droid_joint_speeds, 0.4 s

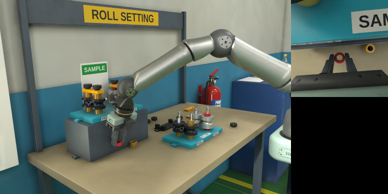R joints 47 54 7 66 -25 51 60, 519 -525 910, 0 -31 -95, -100 0 0, 29. Torso joints 519. Base. Camera 1135 193 1272, -72 -66 -20, -67 74 -3

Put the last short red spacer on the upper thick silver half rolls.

[0.31, -0.64, 0.07, 0.88, -0.03, -0.27, -0.09, 0.99, 0.002, 0.000, 0.000, 0.000]
